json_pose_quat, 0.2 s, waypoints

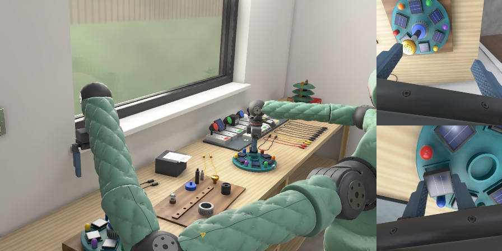R 879 -279 58, 0 0 -100, -76 65 0, 39. L 546 715 310, 0 0 -100, 0 100 0, 110. Base. Camera -465 1154 804, 76 -57 -31, -59 -81 4
{"right": {"position": [0.879, -0.279, 0.058], "rotation": [0.000, 0.420, -0.907, -0.002], "gripper": 0.039}, "left": {"position": [0.546, 0.715, 0.310], "rotation": [0.001, 0.001, -1.000, 0.000], "gripper": 0.110}, "base": [0.000, 0.000, 0.000]}

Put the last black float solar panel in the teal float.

{"right": {"position": [0.878, -0.279, 0.052], "rotation": [-0.003, 0.422, -0.906, -0.001], "gripper": 0.033}, "left": {"rotation": [0.000, 0.001, -1.000, -0.001]}}
